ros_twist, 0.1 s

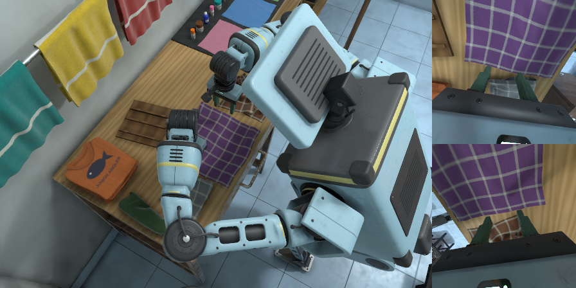R 510 -17 866, 0 0 -100, 100 0 0, 54. L 508 210 866, 1 -1 -100, -100 1 -1, 54. Base. Camera 180 563 1811, 26 -40 -88, -86 -51 -2

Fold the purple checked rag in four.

right_twist: {linear: {x: -0.005, y: 0.000, z: -0.020}, angular: {x: 0.00, y: 0.00, z: 0.00}}
right_gripper: {position: 0.054}
left_twist: {linear: {x: -0.006, y: 0.000, z: -0.020}, angular: {x: 0.00, y: 0.00, z: 0.00}}
left_gripper: {position: 0.054}
cmd_vel: {linear: {x: 0.000, y: 0.000}, angular: {z: 0.00}}
